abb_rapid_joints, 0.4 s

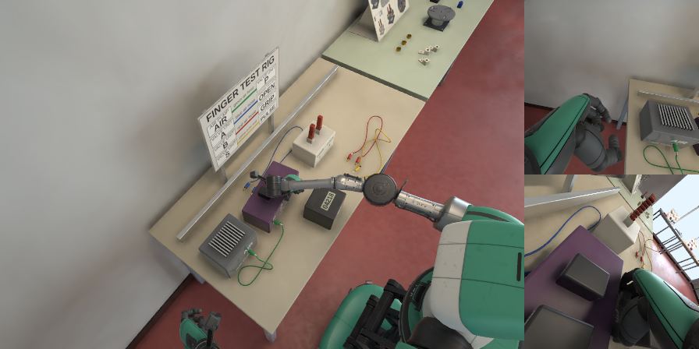R joints 97 -1 -117 32 -95 99 -62, 622 -153 71, -11 1 -99, 2 -100 -1, 7, tips 11 32 105, 17 65 108, 6 43 72, -10 41 64, -21 39 58. L joints 88 86 -72 101 -85 52 -125, 550 370 247, 18 -62 -77, -89 -43 13, 12, tips 17 -28 106, 18 -66 108, 7 -44 74, -10 -40 66, -21 -39 60. Torso joints 236. Base. Camera 305 372 1185, 35 -40 -85, -80 -60 -5
T_ROB_R: MoveAbsJ [97.2,-1.2,-117.5,32.3,-95.1,99.0,-61.6], vmax, fine, tool0;
T_ROB_R: g_MoveTo 6.7;
T_ROB_R: Set_thumb [10.6,32.5,105.1];
T_ROB_R: Set_index [17.5,65.0,107.8];
T_ROB_R: Set_middle [6.5,43.3,72.2];
T_ROB_R: Set_ring [-9.8,40.6,64.3];
T_ROB_R: Set_little [-21.2,39.4,58.4];
T_ROB_L: MoveAbsJ [87.6,86.2,-72.0,101.1,-85.4,52.0,-124.6], vmax, fine, tool0;
T_ROB_L: g_MoveTo 11.7;
T_ROB_L: Set_thumb [16.9,-28.1,105.9];
T_ROB_L: Set_index [17.5,-65.9,107.7];
T_ROB_L: Set_middle [6.6,-43.7,74.3];
T_ROB_L: Set_ring [-9.8,-40.3,66.1];
T_ROB_L: Set_little [-21.5,-39.0,59.6];
Set_torso [235.9];
Set_base [0.0,0.0,0.0];

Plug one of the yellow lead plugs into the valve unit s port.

T_ROB_R: MoveAbsJ [101.6,6.5,-116.3,48.8,-94.0,100.4,-52.6], vmax, fine, tool0;
T_ROB_R: g_MoveTo 14.8;
T_ROB_R: Set_thumb [17.4,25.9,106.8];
T_ROB_R: Set_index [17.4,67.4,107.8];
T_ROB_R: Set_middle [6.5,43.2,74.4];
T_ROB_R: Set_ring [-9.8,40.6,65.8];
T_ROB_R: Set_little [-21.0,39.4,58.6];
T_ROB_L: MoveAbsJ [87.6,86.3,-72.0,101.3,-85.3,51.9,-124.6], vmax, fine, tool0;
T_ROB_L: g_MoveTo 11.9;
T_ROB_L: Set_thumb [16.8,-27.5,106.3];
T_ROB_L: Set_index [17.8,-65.8,107.7];
T_ROB_L: Set_middle [6.6,-43.8,73.5];
T_ROB_L: Set_ring [-9.9,-40.5,65.5];
T_ROB_L: Set_little [-21.0,-39.1,58.8];
Set_base [0.4,0.1,0.0];
